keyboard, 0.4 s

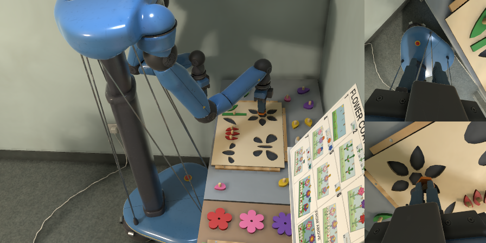R 226 1116 1320, -1 100 -1, -40 -1 -91, 11. L -46 1112 1444, 1 100 0, 54 0 -84, 35. Base. Camera 1185, -8 65 75, 99 13 0

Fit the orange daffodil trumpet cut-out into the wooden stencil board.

R> d6 f21 w19 q1 x11 L> w1
